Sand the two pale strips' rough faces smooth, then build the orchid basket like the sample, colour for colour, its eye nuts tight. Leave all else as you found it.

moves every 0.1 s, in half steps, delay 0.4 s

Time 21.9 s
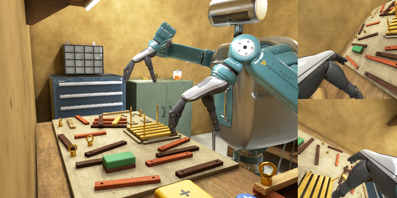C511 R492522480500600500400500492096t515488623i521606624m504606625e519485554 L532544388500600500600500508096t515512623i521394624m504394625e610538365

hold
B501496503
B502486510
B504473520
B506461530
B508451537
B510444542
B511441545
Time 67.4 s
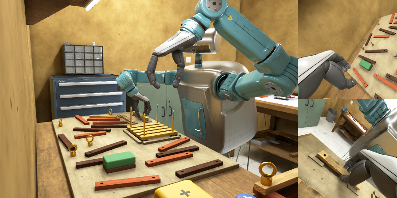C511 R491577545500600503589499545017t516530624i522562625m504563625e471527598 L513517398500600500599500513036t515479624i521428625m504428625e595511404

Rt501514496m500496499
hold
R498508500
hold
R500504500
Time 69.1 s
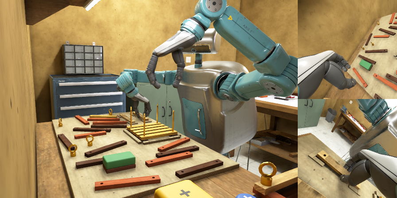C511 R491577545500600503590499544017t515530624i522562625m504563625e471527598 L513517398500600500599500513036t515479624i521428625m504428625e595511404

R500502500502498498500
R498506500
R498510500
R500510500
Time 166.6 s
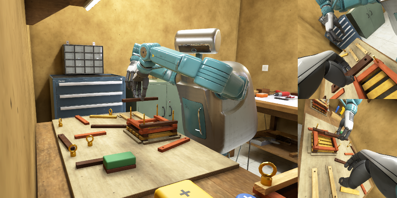C511 R480537542500600500463500407035t515522624i521572625m504572625e487511633 L493543491500600499549500413017t515469624i521437625m504436625e550512416

L500500500
hold
L500502498
L498506498
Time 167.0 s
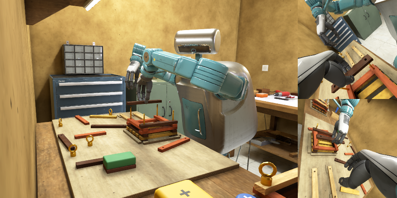C511 R480537542500600500462500407035t515522624i521572625m504572625e487511633 L496547497500600500547500412017t515469624i521437625m504436625e547513418

L498508498502498500500
L500508500
L500508500
L500510500
L500512500
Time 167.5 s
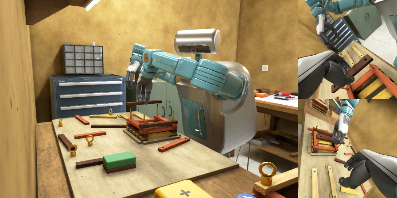C511 R480537542500600500463500407035t515522624i521572625m504572625e487511633 L496548496500600500547500412017t515469624i521437625m504436625e547513417

hold
hold
L500500500
hold
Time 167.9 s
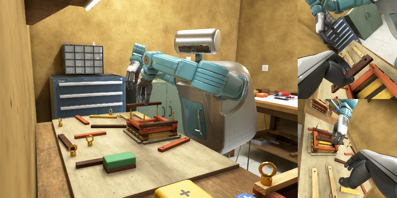C511 R480537542500600500463500407035t515522624i521572625m504572625e487511633 L496550496500600501547501412017t515469624i521437625m504436625e548514417

L500502500
L500506500
L500512500
L500514500
L500512500
L500508500
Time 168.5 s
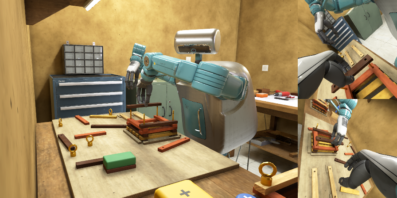C511 R480537542500600500462500407035t515522624i521572625m504572625e487511633 L496551496500600501547501412017t515469624i521437625m504436625e548515417

hold
hold
hold
L500522498498500500500
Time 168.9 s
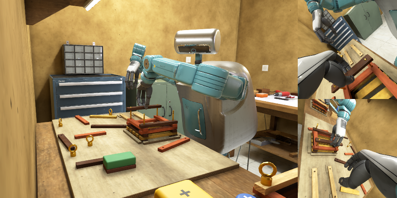C511 R480537542500600500462500407035t515522624i521572625m504572625e487511633 L496553496500600501547501412017t515469624i521437625m504436625e548516416

L500544498
L500548500
L500538500t501491498i500507498
L500522500t500497499i500502499m500501499
L500510500t500501500i500499500m500499500
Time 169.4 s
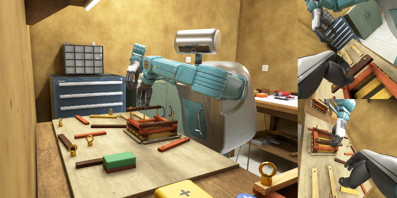C511 R480537542500600500463500407035t515522624i521572625m504572625e487511633 L496555496500600500547500412017t515469624i521437625m504436625e548517416

Lt500501500i500499500m500498500
Lt500501500i500498500m500498500
Lt500502500i500498500m500497500
Lt500504500i500496500m500497500
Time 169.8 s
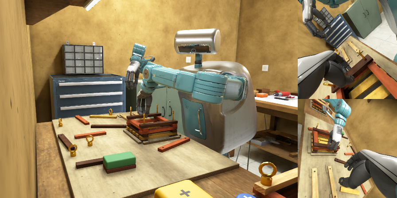C511 R480537542500600500462500407035t515522624i521572625m504572625e487511633 L496563496500600500547500412018t515470624i521437625m504436625e548521416

Lt500503500
L500494500t501503500i500497500m500498500
L500474500500502500500t501503500i500497500m500497500
L496450501500504500500e496470507
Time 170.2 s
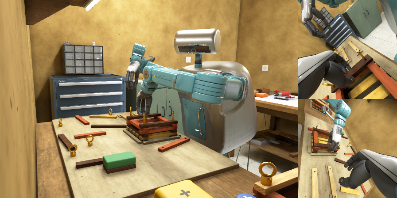C511 R480537542500600500463500407035t515522624i521572625m504572625e487511633 L496564496500600500547500412024t514472624i521434625m504433625e548522416

L481426504500510500500
L459418507500516500500
L428436513500520500500
L400462517500522500500
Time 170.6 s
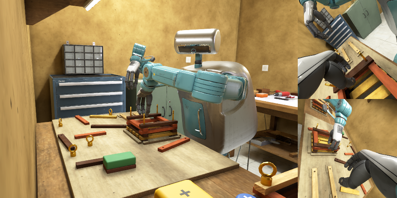C511 R480537542500600500463500407035t515522624i521572625m504572625e487511633 L496560496500600500547500412031t515476624i521430625m504430625e548521416

L387492520498524500500
L385516520498522500500e428510593
L394544518500522502500e436520594
L407566512500522502500e444532594
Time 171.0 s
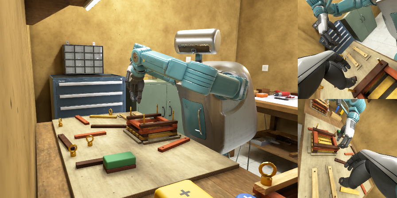C511 R480537542500600500462500407035t515522624i521572625m504572625e487511633 L485546498500600500536500407033t515477624i521429625m504429625e541515422

L432586510500520502500e458544577
L456592505500518502500e473544558
L477578501500514502500
L492556500498510502500
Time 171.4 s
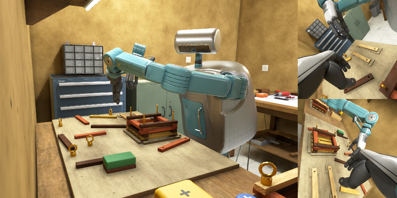C511 R480536542500600500462500407035t515522624i521572625m504572625e487511633 L462550502501600500519500402033t515477624i521429625m504429625e525517442

L498530500
hold
hold
L500502500
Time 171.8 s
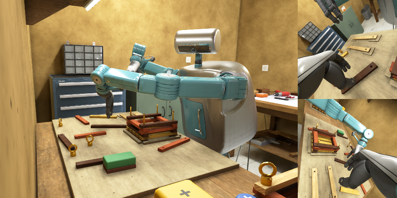C511 R480536542500600500463500407035t515522624i521572625m504572625e487511633 L454567503501600501506501400033t515477624i521429625m504429625e518526455

L500516500
L500532500
L498540498502500500500
L498538498t500498500i500502500m500502500
L500522498t500492500i500507500m500508500
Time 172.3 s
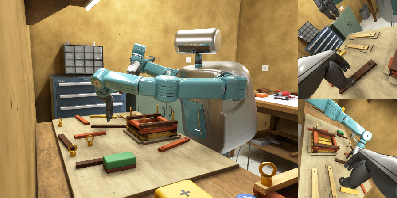C511 R480537542500600500463500407035t515522624i521572625m504572625e487511633 L454570503500600500505500400033t515477624i521429625m504429625e518528456

L500510500t500489500i500511500m500511500
Lt500497500i500504500m500502500
L500502500t500497499i500502499m501500499
L500504500t501491497i500504498m501501499
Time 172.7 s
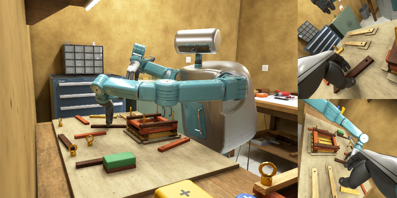C511 R480537542500600500462500407035t515522624i521572625m504572625e487511633 L454577503500600500505500400032t515477624i521429625m504429625e518532456

L500502500t501487496i500507498m500503499
Lm500503499
Li500508498m500504499
L500496500
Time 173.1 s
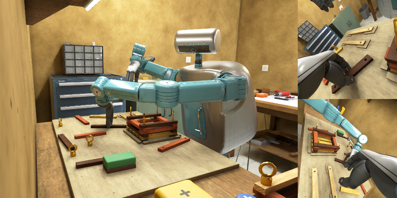C511 R480537542500600500462500407035t515522624i521572625m504572625e487511633 L454578503500600500505500400020t515471624i521436625m504435625e518533455

L500474500t501489497
L502446500
L517414498
L534396493500504500500e514444464
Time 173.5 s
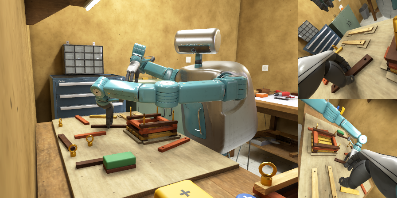C511 R480537542500600500462500407035t515522624i521572625m504572625e487511633 L454578503500600500505500400018t515469623i521436625m504436625e518533455

L560396487500518500500
L584410482500534500500
L603430478500550498500
L614448476500562498500e524484456
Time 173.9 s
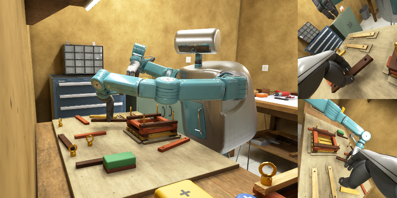C511 R480537542500600500463500407035t515522624i521572625m504572625e487511633 L455568503500600500505500400018t515469623i521437625m504436625e519528454

L620464475500566498500e526492457
L624474474500568498500e526500459
L627484473498568498500e525506460
L624492474498568498500e522512466
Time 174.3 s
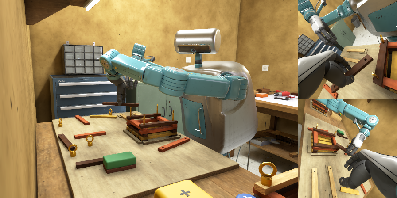C511 R480537542500600500463500407035t515522624i521572625m504572625e487511633 L472549499499600500483500401018t515469623i521437625m504436625e524520443

L616500476500564498500e521514470
L601508477501556496500e518516475
L567522484501540496500
L532532493500522498500
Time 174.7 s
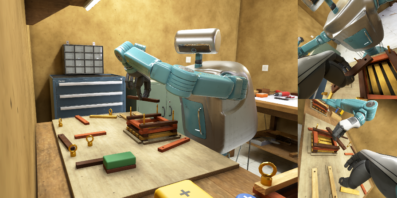C511 R480537542500600500463500407035t515522624i521572625m504572625e487511633 L498542494499600500439499421018t515469623i521437625m504436625e530519434

L511524498500510498500
hold
hold
L500500502
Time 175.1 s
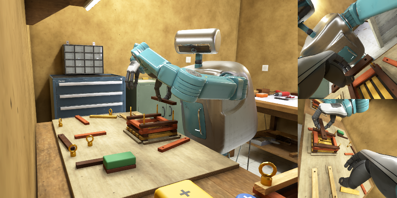C511 R480537542500600500463500407035t515522624i521572625m504572625e487511633 L518544489499600500414499450018t515469623i521437625m504436625e533522428

hold
L498504500500498498500
L498508500503496497500
L498508500503498497500
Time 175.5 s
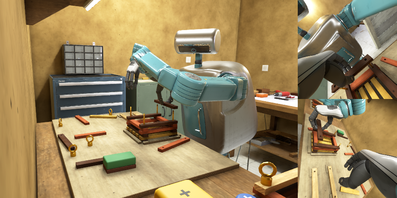C511 R480537542500600500462500407035t515522624i521572625m504572625e487511633 L519547489500600500411500454018t515469623i521437625m504436625e534524428

L498508500
L500510500
L500512500
hold
L500502500
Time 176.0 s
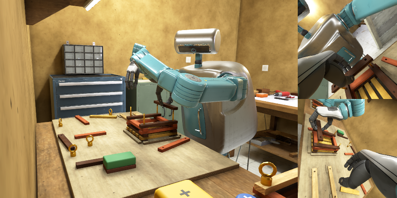C511 R480537542500600500463500407035t515522624i521572625m504572625e487511633 L519548489502600501412502452018t515469623i521437625m504436625e534525428

hold
hold
L500506500
L500512498t502489497i499507498m500505498
